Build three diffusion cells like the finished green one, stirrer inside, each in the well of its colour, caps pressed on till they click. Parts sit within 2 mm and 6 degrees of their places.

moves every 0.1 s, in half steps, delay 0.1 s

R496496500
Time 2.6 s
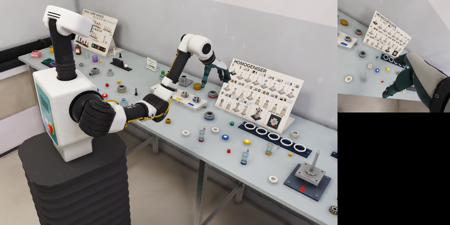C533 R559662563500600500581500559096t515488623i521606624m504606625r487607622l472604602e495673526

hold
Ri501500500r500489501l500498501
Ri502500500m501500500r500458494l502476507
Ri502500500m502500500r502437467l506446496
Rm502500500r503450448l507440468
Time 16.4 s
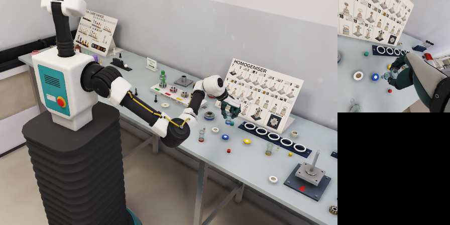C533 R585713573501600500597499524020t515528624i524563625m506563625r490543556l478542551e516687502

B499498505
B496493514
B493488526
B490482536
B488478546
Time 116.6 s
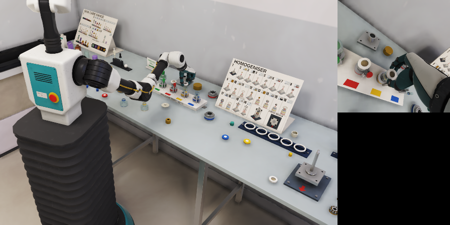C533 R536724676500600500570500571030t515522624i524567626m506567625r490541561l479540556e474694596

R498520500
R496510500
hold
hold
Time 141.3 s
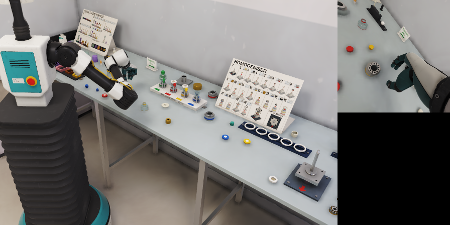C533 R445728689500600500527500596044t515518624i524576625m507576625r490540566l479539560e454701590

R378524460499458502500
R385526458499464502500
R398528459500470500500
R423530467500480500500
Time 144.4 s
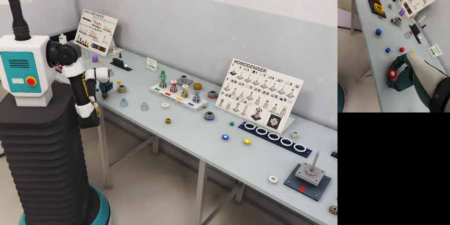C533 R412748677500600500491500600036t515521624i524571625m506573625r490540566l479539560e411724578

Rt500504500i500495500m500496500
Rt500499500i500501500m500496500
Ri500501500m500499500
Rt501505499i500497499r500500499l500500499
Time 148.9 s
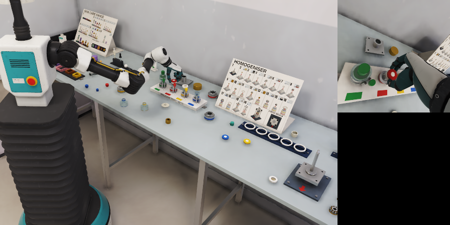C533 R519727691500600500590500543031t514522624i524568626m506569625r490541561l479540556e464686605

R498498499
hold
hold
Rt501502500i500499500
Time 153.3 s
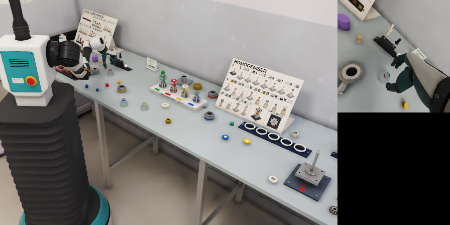C533 R409732753500600500557500582056t515511624i524582626m506582625r490540566l479539559e387696653

R498506499
R500520500
R500542500
R500562500
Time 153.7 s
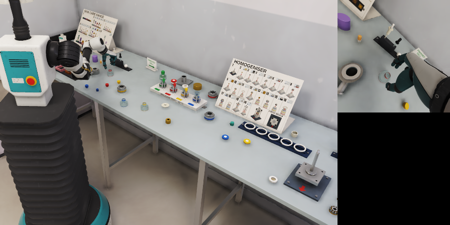C533 R409735753500600500557500582056t515511624i524582626m506582625r490540566l479539559e387696653

R499564497
R497552497
R497532497
hold
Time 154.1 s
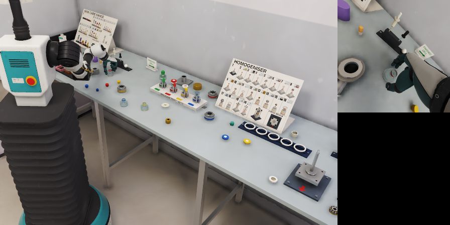C533 R409745753500600500557500582056t515511624i524582626m506582625r490540566l479539559e388697652

R499502497
hold
hold
Rt500505500i500495500m500495500
hold
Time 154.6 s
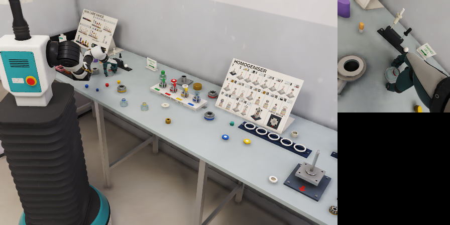C533 R409747753500600500557500582056t515511624i524582626m506582625r490540566l479539559e388697652

Rt500505500i500495500m500495500
Rt500504500i500494500m500495500
Rt500504500i500494500m500495500
Rt500504500i500494500m500495500
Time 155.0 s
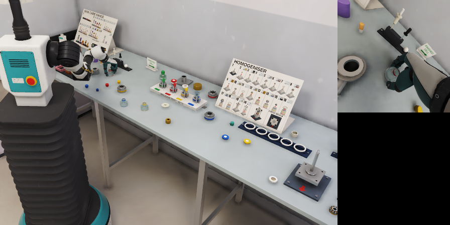C533 R409747753500600500557500582044t515517624i524575626m506576625r490540566l479539559e388697652

Rt501500500i500498500m500499500
Rt501505499i500497499m500498499r500500499l500501499
R499492497t501507499r500500497l501500497
R505474493t500508499i499496499m500497499l501500497
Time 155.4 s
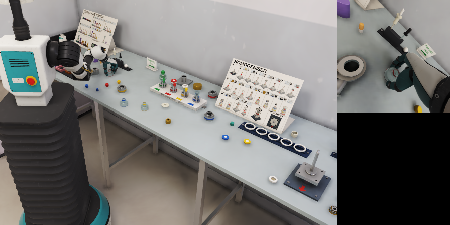C533 R409747753500600500557500582041t515517624i524572626m506573625r490540565l478539559e388697652

R519454486500502500500r500500497l501500497
R551440469500506500500r500500497
R582436451500508500500l500501498
R608440436500512500500
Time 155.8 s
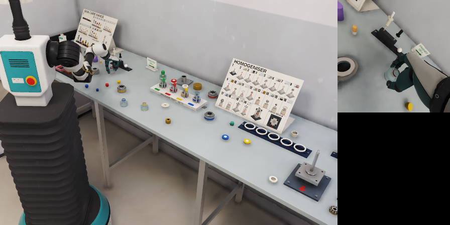C533 R417738748500600500559500581041t515517624i524572625m506573625r491540561l479539555e392701649

R619442429498514499500r499501499l500501499
R622444428498516499500
R624444429498516499500
R622446428500516500500r500501499l500500499
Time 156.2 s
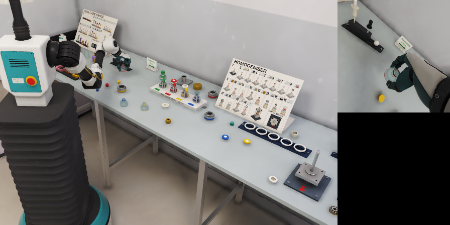C533 R437729737500600500566500576041t515517624i523572625m506573625r490540560l479540554e403705644

R622444426500518500500
R622444426500518500500
R622444428498520499500
R622446428498520499500
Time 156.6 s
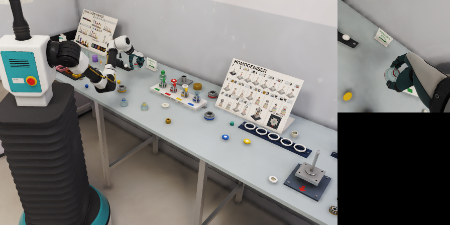C533 R463719722500600500575500566041t515517624i523572625m506573625r490541559l478540553e428705634

R622444428500520500500
R622444426500518500500
R622442426500518500500
R622444428500518500500
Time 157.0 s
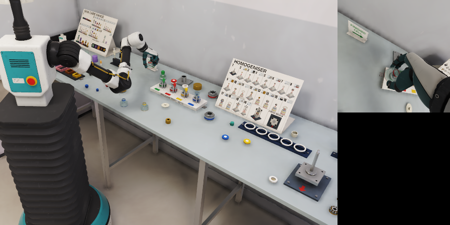C533 R484710710500600500582500558041t515517624i523572625m506573625r490541559l478540553e444699626

R622448428500518500500
R622460426500516500500
R619482429500514500500
R592528444500512500500
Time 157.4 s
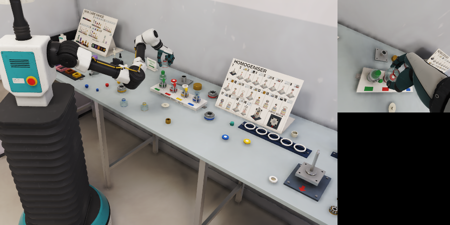C533 R508703697500600500587500548041t514517624i523572625m506573625r490541559l478540553e464683612

R561568462501510498500
R525582482501506498500
R507566494
R498536499
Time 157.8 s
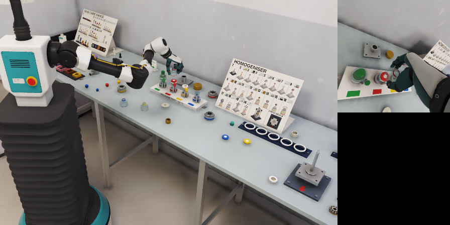C533 R519714690500600500590500544041t514517624i523572625m506573625r490541559l478540553e469676603

R496514499498502499500
hold
R496496499500500500500
hold
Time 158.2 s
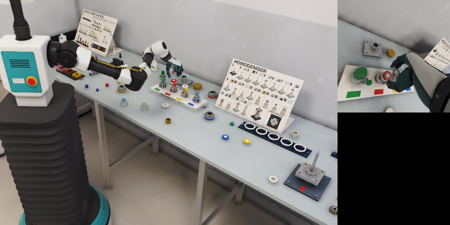C533 R518718690500600500590500543041t514517624i523572625m506573625r490541559l478540553e468680603

hold
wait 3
R496496500
hold
hold
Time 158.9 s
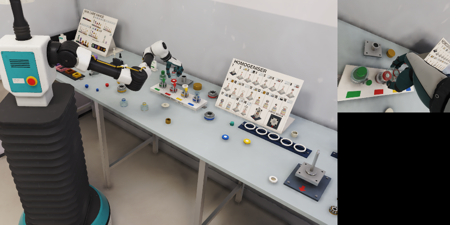C533 R519718690500600500590500543041t514517624i523572625m506573625r490541559l478540553e468680603

hold
R502506501
R504518501
R502532501
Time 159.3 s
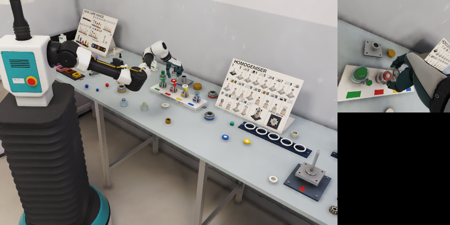C533 R519719691500600500590500543041t514517624i523572625m506573625r490541559l478540553e467680604

R500538500
R499536497
R496528499
hold
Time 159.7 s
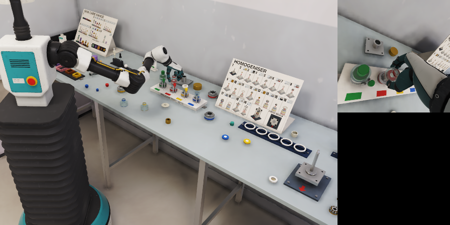C533 R519726691500600500590500543041t514517624i523572625m506573625r490541559l478540553e465685605

R496504499
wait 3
Rt502512498i500494499m500495499
Rt502520496i499490498m500491497
R498500499t502524495i499488498m500489497r500501498l500501499
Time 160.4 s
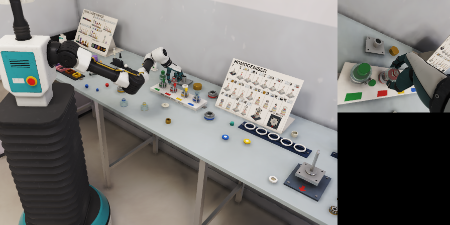C533 R519727691500600500590500543040t515518624i524572625m506573625r490541559l478540553e464686605

R498504499t502524495i499487497
R498508499r500501498l500501498
R499512497r500501498
R499516497
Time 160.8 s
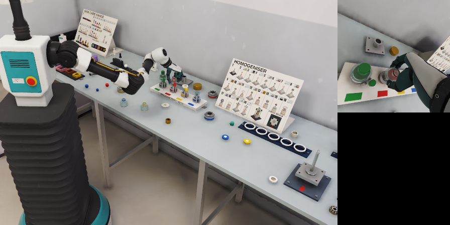C533 R519728691500600500590500543038t515518624i525571625m506572625r490542557l478541552e463687606

R497518497
R496518499
hold
R498510499
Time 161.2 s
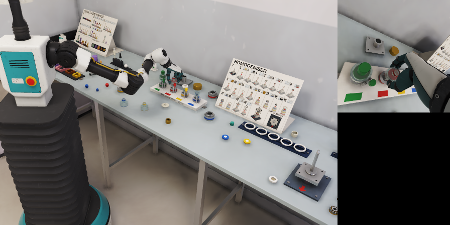C533 R519728691501600501590499543038t514518624i525571625m506572625r490543556l478542551e463687606

R498504499
R498500499
R496496499
hold
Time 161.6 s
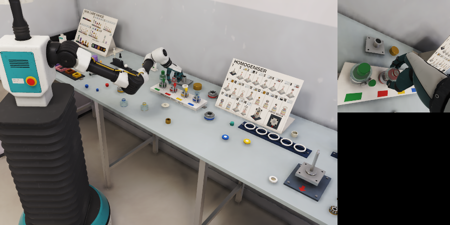C533 R519728691500600500590500543038t514518624i525571625m506572625r490543556l478542551e463687606

Rt504524494
hold
hold
Rt501512498i499494499m500495499
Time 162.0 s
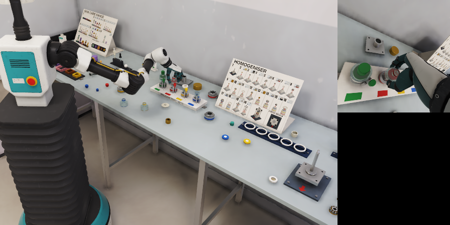C533 R519728691500600500590500543038t515519624i525571625m506572625r490543556l478542551e464686605

R498496499t499500500i500499500m500499500
Rt499498500i500502500m500502500
R498492499t500496500i500504500m500504500
R498474499t500495500i500509500m500507500r500499502l500499501
R496448499t500495500i499507500m500506500r500497503l500499503
R487416499500494500500t500499500r500498506
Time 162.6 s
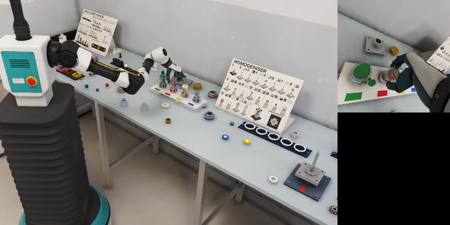C533 R519725691500600500590500543051t515513624i525578626m506578625r490542557l478541552e465684605

R473398502500488500500m500501500r500499504l501498506
R439406508500480500500r500500503l501500503
R402434514500474500500r500500502l500501503
R376476519500468500500r500500502l500500502
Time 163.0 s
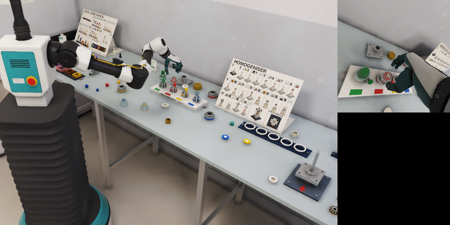C533 R515711692500600500587499549053t515513624i524581625m506580625r490540562l478539557e470675601

R368506522499466502500r500500502l501499503
R365524523499464502500r500500502l501499502
R367528524499464502500r500500502
R370528523500462500500
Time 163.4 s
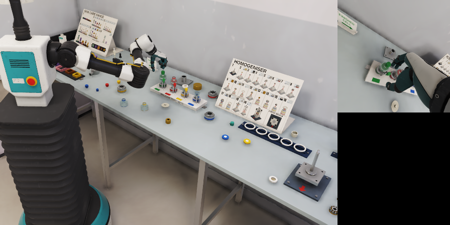C533 R491710696501600500575500566053t515513624i524581625m506580625r490540565l479539559e471675599

R372528524500462500500
R372528524499460502500
R370526523499460502500
R370526523500460500500
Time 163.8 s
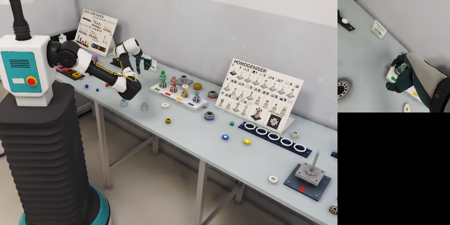C533 R467715700500600500556500583053t515513624i524581625m506580625r490540566l479539560e457696604

R370526523500462500500
R370528523500464500500
R368528522500466500500
R366530521500466500500
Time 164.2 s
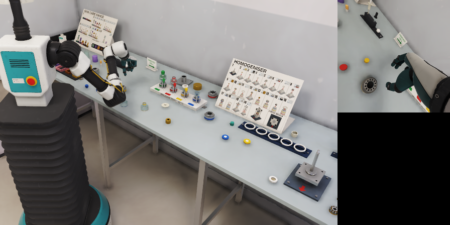C533 R443721705500600500534500594053t515513624i524581625m506580625r490540566l479539560e435712612

R368532522500470500500
R380542519500474500500
R401548516500480500500
R433552510500486500500
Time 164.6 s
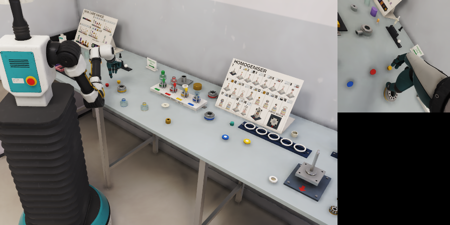C533 R419727709501600500515500599053t515513624i524581625m506580625r490540566l479539560e407720618

R464546505
R486530498
R494512498
hold
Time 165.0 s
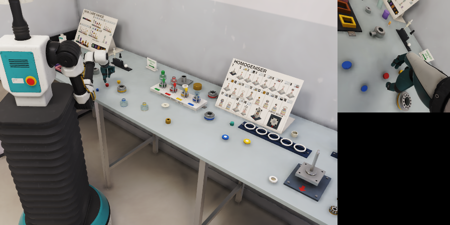C533 R410737710501600500508500600053t515513624i524581625m506580625r490540566l479539560e396722616

hold
R497504501t500506500i500494500m500494500
R497514501t501503500i500498500m500498500
R498524499t501512499i499494499m500495499r500500498l500500498
R498524499t500504500i500495500m500495500r500500501l500499500
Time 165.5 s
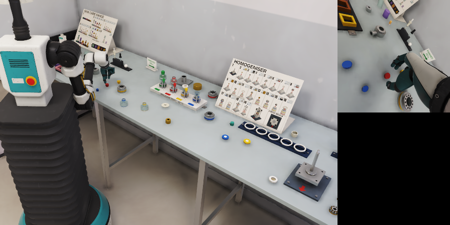C533 R410738711500600500508500600046t515516624i524577626m506577625r490540566l479539560e396722615

R500524500t500503500r500500501l500500501
R498522499t500501500i500496500m500496500l500500501
R498522499500498500500t500509499i500496499m500496499r500500499l500500499
R498520499t500502500i500498500m500499500r499500500l500500499
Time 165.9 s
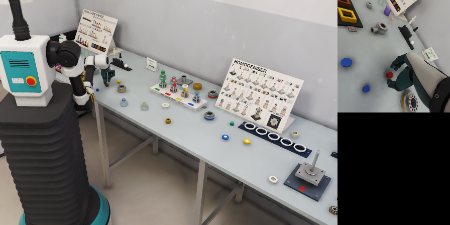C533 R410743711500600500508500600036t515521624i524572625m506572625r490540566l479539560e396723614

Rt500505499i500496499m500496499r500500499
Rt500497501i500501501m500501501r500500501
Rl500500501
Rm500502501
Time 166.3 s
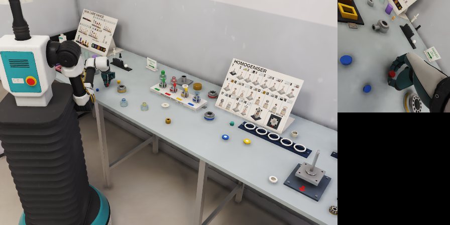C533 R410746711500600500508500600029t515525624i524569625m506569625r490540566l479539559e397723613

hold
Rt500505500i500494500m500494500
Rt500506500
Ri500493500m500494500
Rt500505500i500493500m500494500
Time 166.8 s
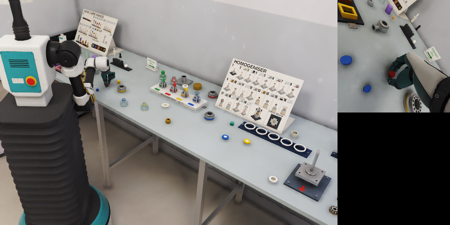C533 R410746711500600500508500600022t515528625i524565626m506565626r490540567l478539560e397723613

Rt500504500i500493500m500494500
Rt500502500i500493500m500494500
Rt500504499i499497499m500498499r500500499l501500499
Rr500500497l501500498
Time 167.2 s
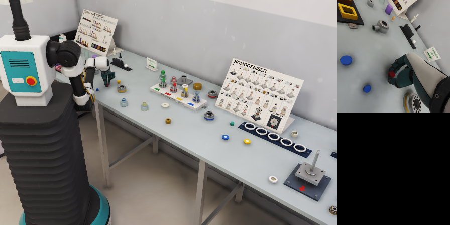C533 R410746711500600500508500600016t515529625i524559626m506560626r490540566l479539560e397723613

R499486497500502500500l501500497
R499462497500504500500r500500497
R512430496500508500500i500498499r500501498l500501498
R533404494500514500500
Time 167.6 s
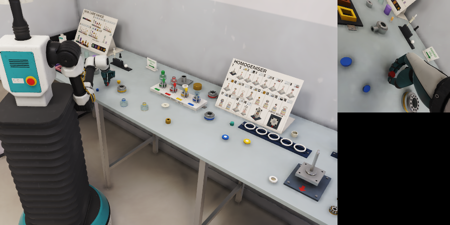C533 R410742711500600500509500600016t515530625i524560626m506561626r490540563l479539557e396723613

R566402486500522500500
R598416481500528500500
R622438476500534500500
R633452474500536500500
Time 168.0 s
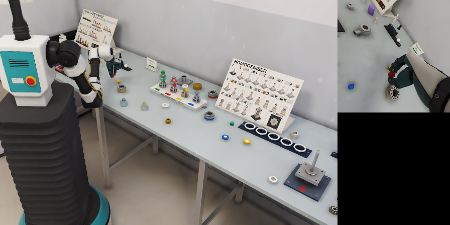C533 R424726708500600500524500597016t515530625i524560626m506561626r490541562l479540556e407720618

R632462473500538500500
R630466473500540500500
R629466474501542498500
R631466475499542497500
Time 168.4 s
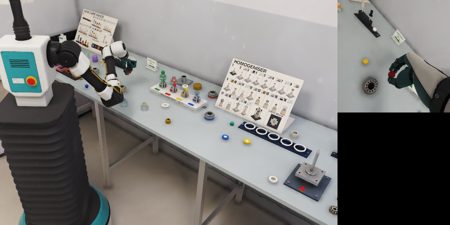C533 R452719703500600500550500586016t515530625i524560626m506561626r490541562l479540556e441709611

R631464475501542498500
R629466474500542500500
R630466473500540500500
R631466475500538500500
